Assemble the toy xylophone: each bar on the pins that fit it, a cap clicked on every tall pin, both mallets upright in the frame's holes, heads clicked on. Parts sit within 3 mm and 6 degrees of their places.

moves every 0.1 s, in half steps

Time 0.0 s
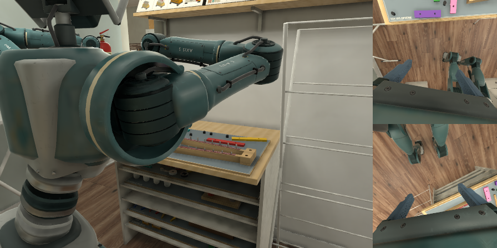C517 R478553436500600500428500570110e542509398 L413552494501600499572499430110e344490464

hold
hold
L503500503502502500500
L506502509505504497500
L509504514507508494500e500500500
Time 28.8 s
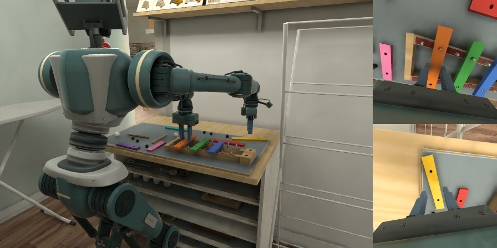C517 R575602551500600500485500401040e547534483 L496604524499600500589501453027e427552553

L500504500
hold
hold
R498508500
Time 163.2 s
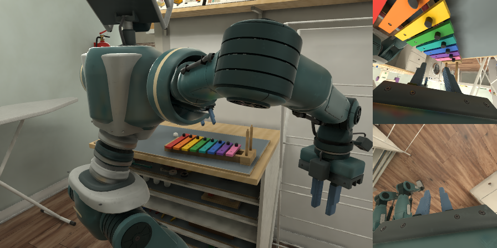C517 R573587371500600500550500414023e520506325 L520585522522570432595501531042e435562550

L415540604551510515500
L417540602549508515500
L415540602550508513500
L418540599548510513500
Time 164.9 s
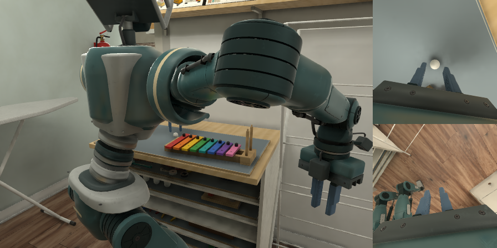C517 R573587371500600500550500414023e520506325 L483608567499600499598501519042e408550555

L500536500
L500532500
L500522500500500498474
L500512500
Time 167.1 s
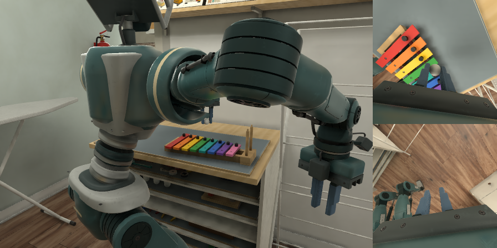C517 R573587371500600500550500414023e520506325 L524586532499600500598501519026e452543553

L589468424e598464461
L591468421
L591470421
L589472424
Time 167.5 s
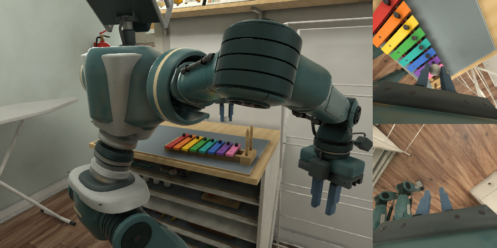C517 R573587371500600500550500414023e520506325 L543579515499600500598501519026e474536542

L588474426498500499500
L575480435
L562486447
L541492466
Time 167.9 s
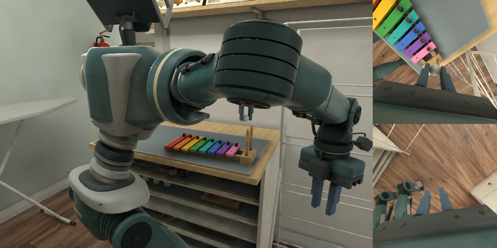C517 R573587371500600500550500414023e520506325 L560574501499600499598501519026e490530526

L524498480
L512500491
hold
hold
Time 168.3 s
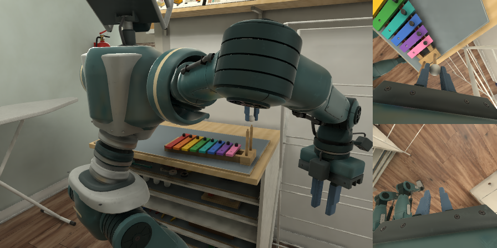C517 R573587371500600500550500414023e520506325 L563574498500600499598501519026e492529522

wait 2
L500502500
L501506498502500501500
L503510495
L503510493
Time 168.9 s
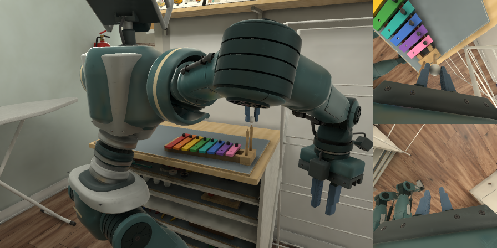C517 R573587371500600500550500414023e520506325 L564575497499600500598501519026e493530521

L503510495
L501510498
L500512500
L500512500
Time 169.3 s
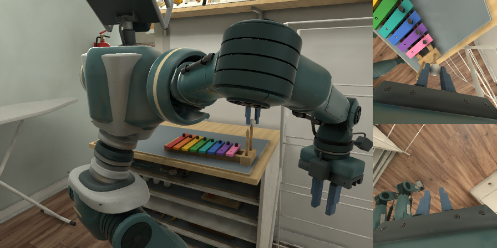C517 R573587371500600500550500414023e520506325 L564577496499600500598501519026e493531520

L500512500
L500514500
L500518500
L498520500
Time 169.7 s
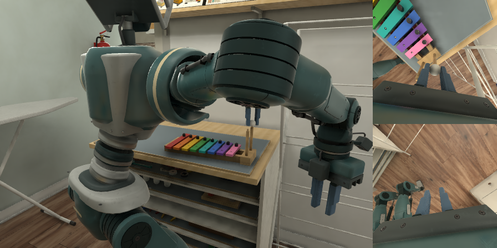C517 R573587371500600500550500414023e520506325 L564578496499600500598500519026e493531520

L498522500
L500522502
L500500500
hold
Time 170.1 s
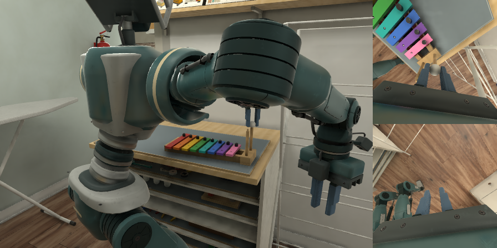C517 R573587371500600500550500414023e520506325 L564579496499600500598501519026e493532520

L500502500
hold
hold
hold
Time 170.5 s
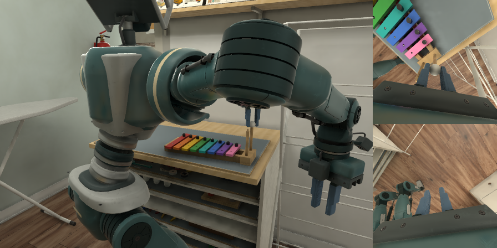C517 R573587371500600500550500414023e520506325 L564579496499600500598501519026e493532520

L500502502500500500510
L500502502500500500509
hold
hold
L500496500
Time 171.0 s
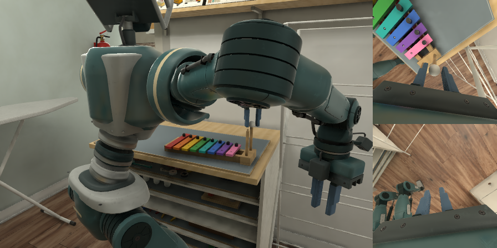C517 R573587371500600500550500414023e520506325 L564580496499600500598501519035e493532520

L500486500
L498474500
L492462502
L479460509500500500507
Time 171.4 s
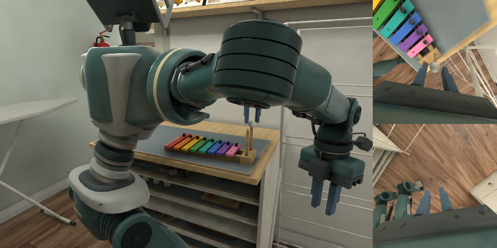C517 R573587371500600500550500414023e520506325 L563574497499600500598501519035e493529521

L452472523
L424488536e446504578
L402500547e424492596
L389510553e411488595
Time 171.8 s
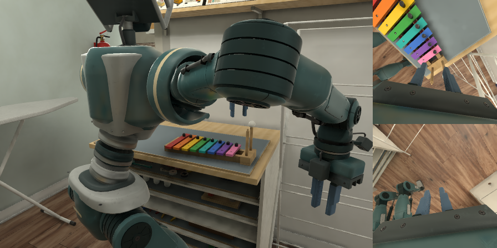C517 R573587372500600500550500414023e520506325 L548570504500600500598500519042e481528537

L381514554e399500587
L379516555
L382520556
L382522556
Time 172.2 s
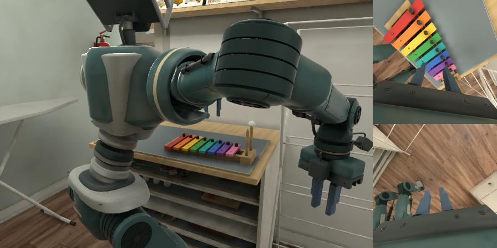C517 R573587371500600500550500414023e520506325 L523574516500600500598500519042e458529554

L382522556
L382524556
L386524555500500502500
L387524553
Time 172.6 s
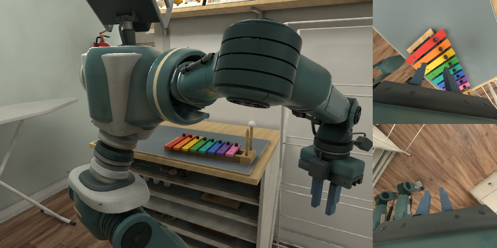C517 R573587371500600500550500414023e520506325 L497578528500600500598500519042e429532561

L386524555
L384526556
L387526553
L387526553
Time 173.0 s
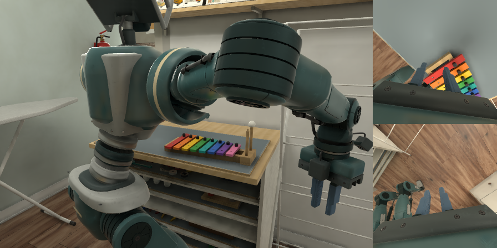C517 R573587371500600500550500414023e520506325 L472584540500600500598500519042e398530556

L388526555
L388528555500498502500
L389528554
L386530557
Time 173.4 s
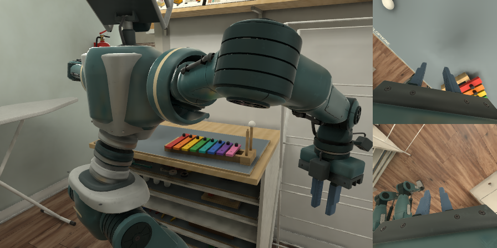C517 R573587371500600500550500414023e520506325 L447590552499600500598501520042e373522541

L388530555
L389532554e449470438
L391534554
L395534553
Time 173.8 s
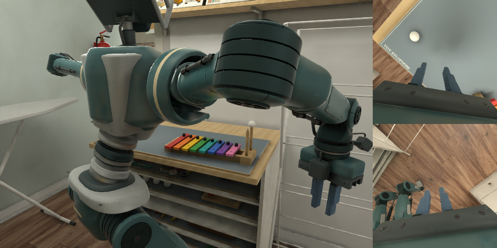C517 R573587371500600500550500414023e520506325 L422597564499600500598501520042e362515528

L408534546502500500500
L430530535
L454524521
L474518512
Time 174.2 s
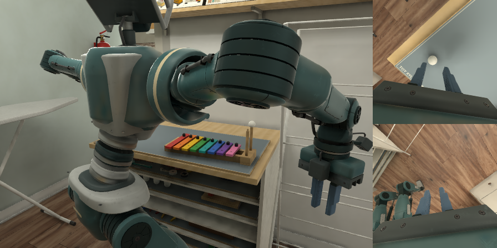C517 R573587371500600500550500414023e520506325 L405604572499600500598501520042e360512524

L491510506
hold
L500500500
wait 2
L500508500498498500500
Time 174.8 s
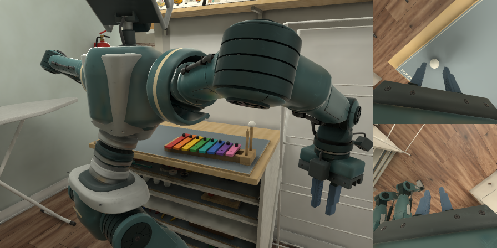C517 R573587371500600500550500414023e520506325 L404605572499600500598501520042e360512524

L498518500
L498528500
L500532500
L500528500
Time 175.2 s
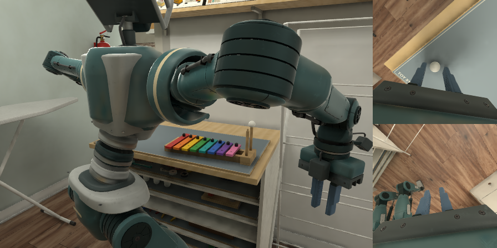C517 R573587371500600500550500414023e520506325 L404611572499600499598501521042e361513527

L500520500500500500474
L500510500
hold
hold
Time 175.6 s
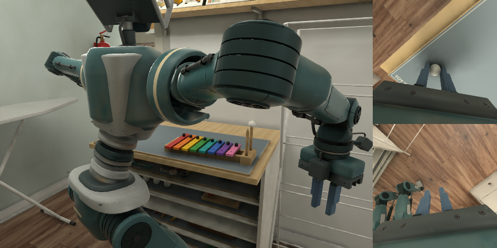C517 R573587371500600500550500414023e520506325 L404614573499600499598501521026e362514528

hold
hold
L500498500
L501488498e491502490
L507478494
